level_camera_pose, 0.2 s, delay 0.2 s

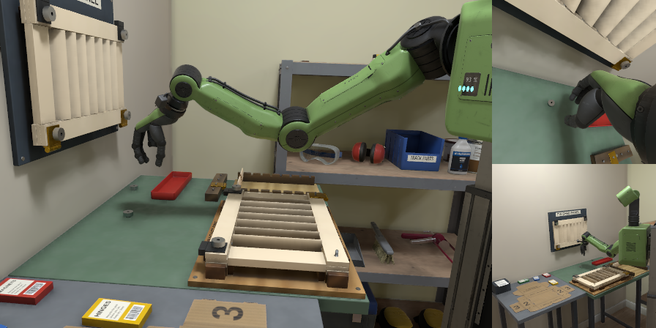R -232 217 922, 1 100 3, -86 -1 51, 34, tips 15 22 125, 24 71 125, 6 71 125, -10 40 66. Base. Camera 364, 1 23 97, 100 -4 0
R442554480501600503414499551034t500500500i500500500m500500500r500500500 B500500500

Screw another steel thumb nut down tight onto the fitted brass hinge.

R442564481501600503414499551034t499501499
